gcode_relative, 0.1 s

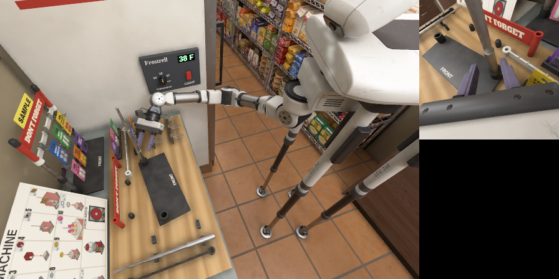R 863 96 995, 19 84 -51, 97 -23 0, 40. Base. Camera 528 587 1683, 5 -62 -78, -100 -7 -1

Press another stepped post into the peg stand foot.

G91 G1 X-13.1 Y7.5 Z4.0 A-2.2 B1.7 C-1.2 S44.8
